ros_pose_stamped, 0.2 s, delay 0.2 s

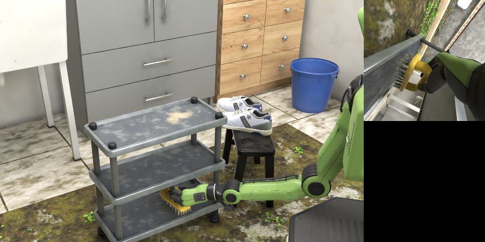R 661 -215 198, 77 -61 -19, 61 79 -7, 18, tips 15 28 125, 21 61 126, 4 60 125, -12 54 121. Camera 312 1172 1217, 21 -87 -45, -97 -23 0
pose: {position: {x: 0.6608, y: -0.2153, z: 0.1980}, orientation: {x: 0.226, y: 0.738, z: -0.231, w: 0.593}}
gripper: {position: 0.0178}
thumb: {thumb_x: 0.0149, thumb_y: 0.0279, thumb_z: 0.1247}
index: {index_x: 0.0214, index_y: 0.0612, index_z: 0.1260}
middle: {middle_x: 0.0041, middle_y: 0.0603, middle_z: 0.1255}
ring: {ring_x: -0.0123, ring_y: 0.0541, ring_z: 0.1211}

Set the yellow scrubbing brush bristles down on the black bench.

pose: {position: {x: 0.5902, y: -0.2263, z: 0.2135}, orientation: {x: 0.235, y: 0.761, z: -0.228, w: 0.560}}
gripper: {position: 0.0031}
thumb: {thumb_x: 0.0159, thumb_y: 0.0455, thumb_z: 0.1198}
index: {index_x: 0.0209, index_y: 0.0496, index_z: 0.1222}
middle: {middle_x: 0.0046, middle_y: 0.0551, middle_z: 0.1234}
ring: {ring_x: -0.0123, ring_y: 0.0540, ring_z: 0.1211}
